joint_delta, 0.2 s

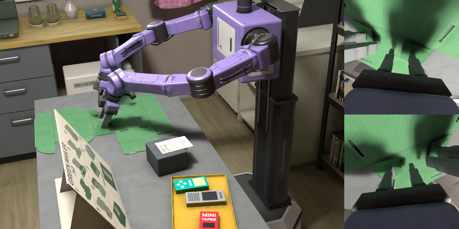R joints 76 21 97 65 -85 -70 66, 675 -53 34, 34 29 -90, 0 95 30, 41. L joints 77 20 94 64 -84 -69 67, 676 49 34, 34 -28 -90, 0 95 -30, 40. Torso joints 721. Base. Camera 808 1725 923, -21 -86 -47, -96 27 -5

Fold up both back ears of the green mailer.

R503500498498504497499499 L504500498500503497501500 B500500500
